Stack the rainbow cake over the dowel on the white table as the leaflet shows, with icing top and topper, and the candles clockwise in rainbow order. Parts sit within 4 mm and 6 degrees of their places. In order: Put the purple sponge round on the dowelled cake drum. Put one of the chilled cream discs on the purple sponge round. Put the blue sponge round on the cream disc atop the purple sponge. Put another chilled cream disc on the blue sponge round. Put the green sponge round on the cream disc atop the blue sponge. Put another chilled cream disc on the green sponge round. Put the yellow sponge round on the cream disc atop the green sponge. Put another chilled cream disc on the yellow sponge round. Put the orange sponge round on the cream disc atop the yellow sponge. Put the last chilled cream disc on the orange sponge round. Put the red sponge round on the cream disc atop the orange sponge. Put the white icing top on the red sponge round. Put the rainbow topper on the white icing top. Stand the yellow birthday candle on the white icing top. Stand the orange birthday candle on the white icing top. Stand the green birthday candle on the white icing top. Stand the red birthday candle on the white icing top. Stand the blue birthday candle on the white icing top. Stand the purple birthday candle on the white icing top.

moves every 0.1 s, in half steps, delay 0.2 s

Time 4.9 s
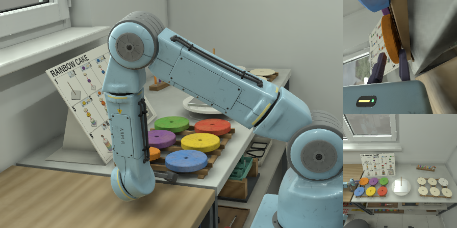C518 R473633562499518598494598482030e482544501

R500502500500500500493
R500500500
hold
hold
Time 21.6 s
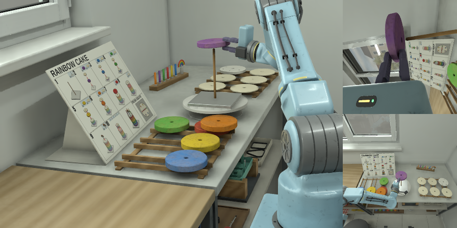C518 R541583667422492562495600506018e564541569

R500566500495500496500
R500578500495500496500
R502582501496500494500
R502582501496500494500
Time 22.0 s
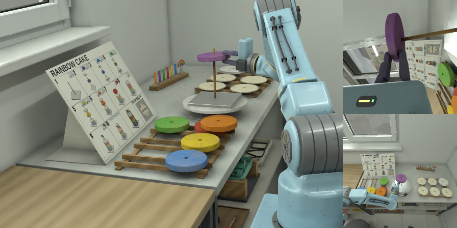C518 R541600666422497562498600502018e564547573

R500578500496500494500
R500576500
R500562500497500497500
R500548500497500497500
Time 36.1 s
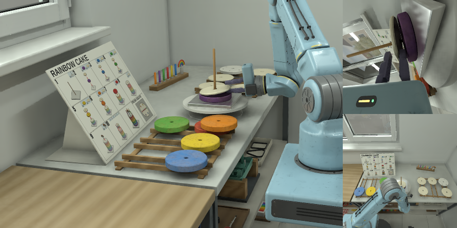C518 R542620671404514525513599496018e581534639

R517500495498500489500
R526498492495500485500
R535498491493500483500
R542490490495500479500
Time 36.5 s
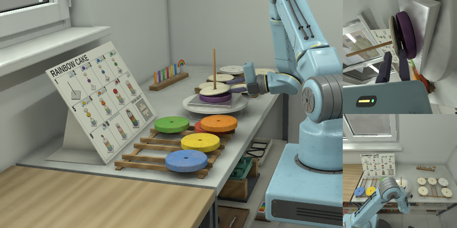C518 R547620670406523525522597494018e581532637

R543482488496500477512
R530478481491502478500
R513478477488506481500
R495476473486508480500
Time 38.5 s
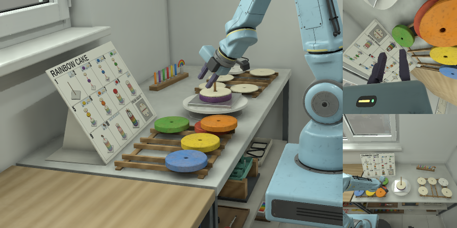C518 R521604624456583533550554432030e579497571

R469504421502520484500
R474506418504518484500
R477508417505518485500
R477512417509518488500
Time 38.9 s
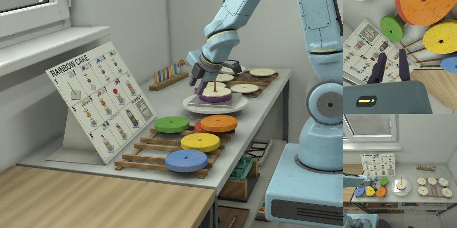C518 R513605604474588540545548425030e577497566

R479516416510518489500
R480518414514518490500
R482520415515518493500e440518455
R483524413517518493500
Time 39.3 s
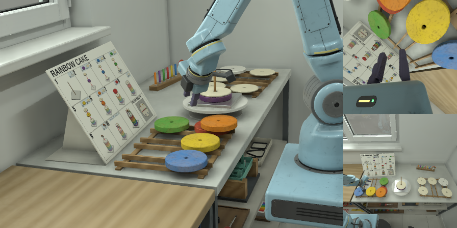C518 R509607588485586549539551423030e567499560

R485526414518518496500
R488530417522516499500
R490532417523516502500
R491534418525514503500
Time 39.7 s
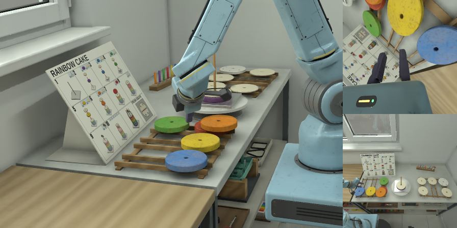C518 R506613569495578563530561427030e553505547

R492536423524514504500
R495538426525514507500
R496538430525512507500
R498538435524510509500
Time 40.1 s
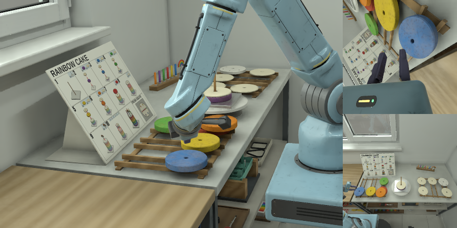C518 R504621552500564577520575437030e541517530

R498538440526510511500
R499536449526510511500
R499532457524508511500
R501530468521508512500
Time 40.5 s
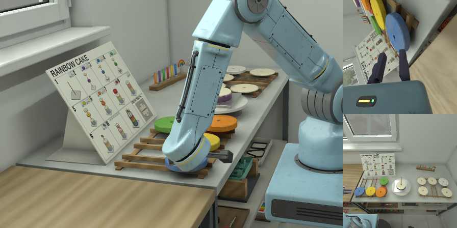C518 R504629537502546589508589454030e534531512

R501526479519506511500
R501518496516506508500
R501510509513504505500
R500504511508502503500
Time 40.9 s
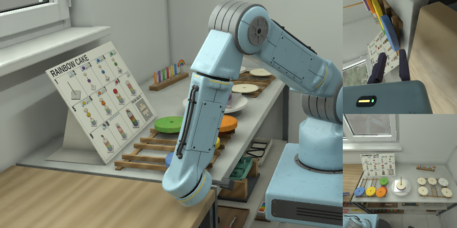C518 R504634534504533594499594467030e532542502

hold
hold
hold
R496506518
R493510536
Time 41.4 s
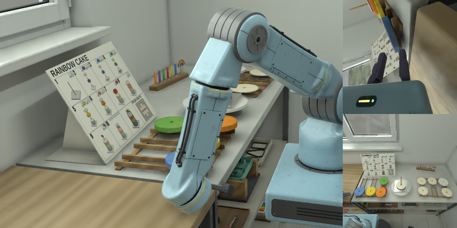C518 R504634535504531595499595469030e532544501

R496514547
R501514545
R502512541
R501506532
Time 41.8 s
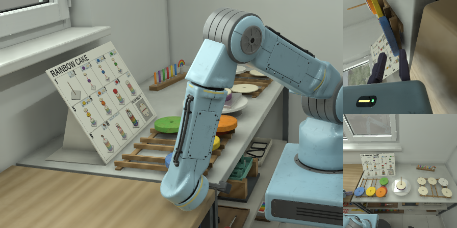C518 R503637543504531595499595469030e528545504

R501502522
R500498511502500501500
R501492504510500502500
R499486502516500504500
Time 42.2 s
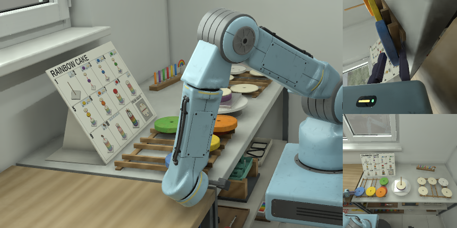C518 R504638549504531595498595470030e527545506

R499484502519502505500
R501486503519502505500
R500492500514500503500
R500496500
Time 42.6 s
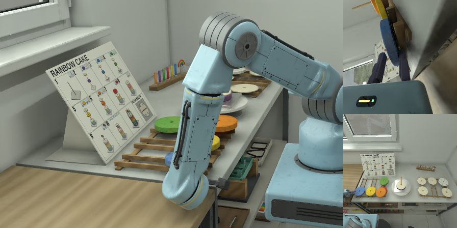C518 R504635550504518598495598482030e528548501

hold
R500500500500500500493
hold
hold
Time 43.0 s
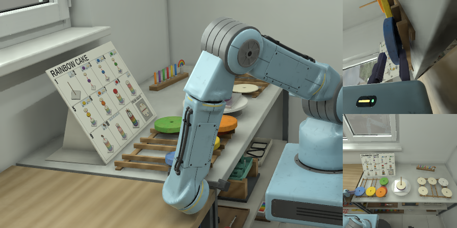C518 R503634550504515599495599485028e528549501

hold
hold
hold
R500500500500500500497
hold
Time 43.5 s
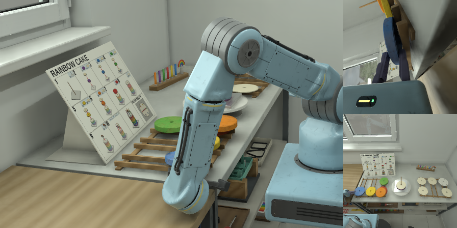C518 R503634550504515599495599485021e528549501

hold
R500498500
R500496500
R500494500
R501488498500500500497
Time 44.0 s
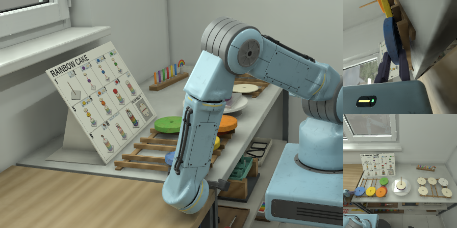C518 R503634550504515599495599485020e528549501

R501478496503500499500
R500468494510500497500
R499456496517500495500
R495448507516502491500
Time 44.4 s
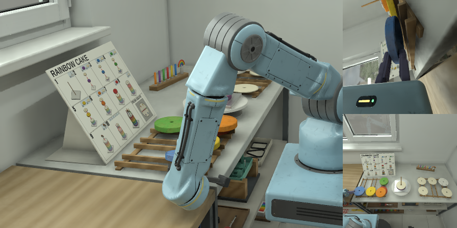C518 R504628549504511599497599489017e531546500

R491444524511506487500
R481446546505510487500
R476448566499512485500
R474450584497512486500
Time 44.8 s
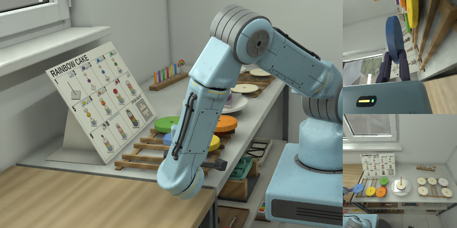C518 R501617554509504600504600495017e533542502

R477458592495510490500
R482466596495510492500
R484468603495510496500
R491470601496510501500
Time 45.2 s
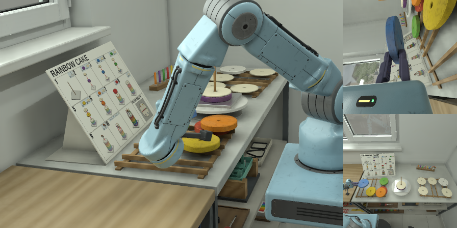C518 R496607577519507598513599490017e529535515

R497470601497510501500
R504468601499508504500
R508466596498508506500
R515462599500510506500e501474562
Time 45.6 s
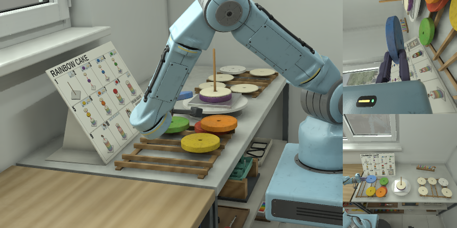C518 R496601596525510596511599487017e526530528

R522460597502510505500e503476561
R527460595504510506500
R531460590505512508500
R536462588506512506500
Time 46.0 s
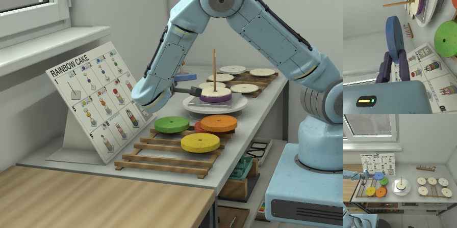C518 R502592620534510594505599487017e527524541

R544460590508512507500
R547462587508512507500
R550464586507512505500
R552468585508510503500
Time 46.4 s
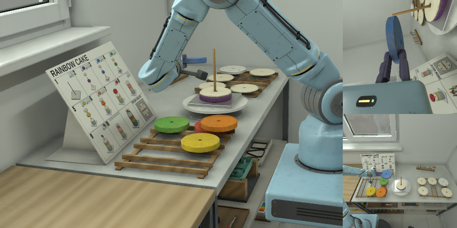C518 R511583640542508590499600492017e529521551

R555472588508510503500
R553482583506510500500
R546492572503510499500
R537502556501510498500
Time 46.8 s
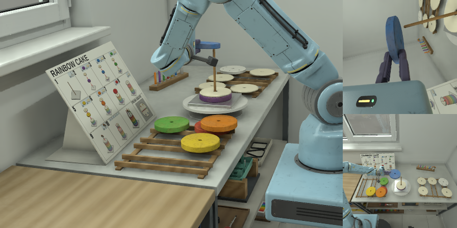C518 R522578657548504587497600497017e529520562

R528506540501508498500
R515506524501506498500
hold
hold
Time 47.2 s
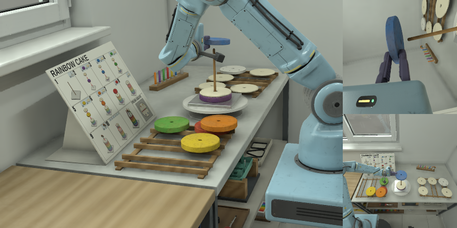C518 R529579666554503584498600497017e527522568

R501498498
hold
hold
hold
hold
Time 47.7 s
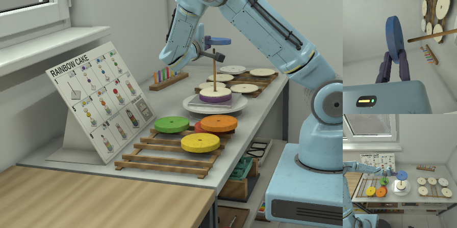C518 R529579666554503584498600497017e527522568

hold
R496498492506500496500
R493496489509500493500
R495504492506500494500
R499514497
R500522500
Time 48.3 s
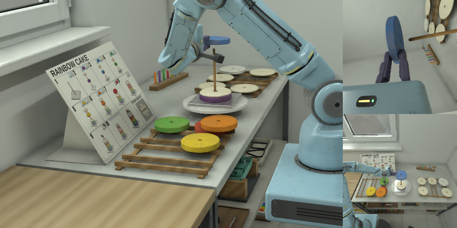C518 R528579664554497584502600502017e524525567

R500528500
R502540501497500501500
R500556500497500503500
R501576498495500502500
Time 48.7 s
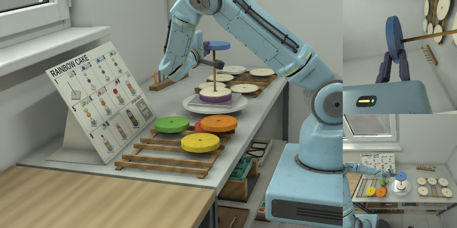C518 R528585665554498584502600501017e521528568

R500588500495500502500
R500588500494500504500
R501582498494500504500
R501568498495500502500
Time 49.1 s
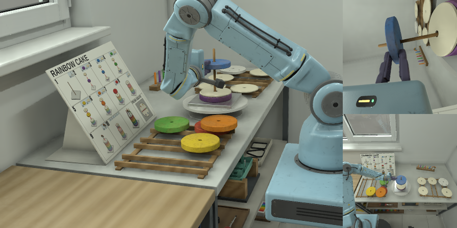C518 R528604665554502584499600498017e514538573

R500556500
R500540500497500501500
R500522500497500501511
R500510500
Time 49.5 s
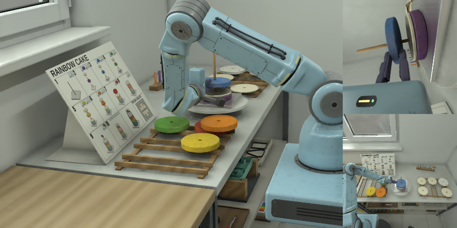C518 R528616665554505584498600495017e509546576

hold
hold
hold
hold
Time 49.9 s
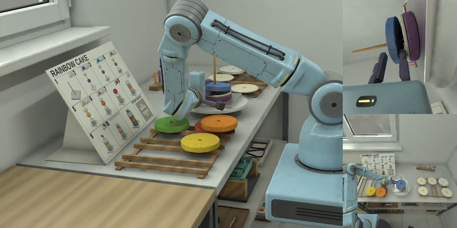C518 R528618665554506584498600495028e509547577

R496500494488500509500
R492500487477500517500
R489498479477500515500
R484498475481500510500
R478490467483500511500
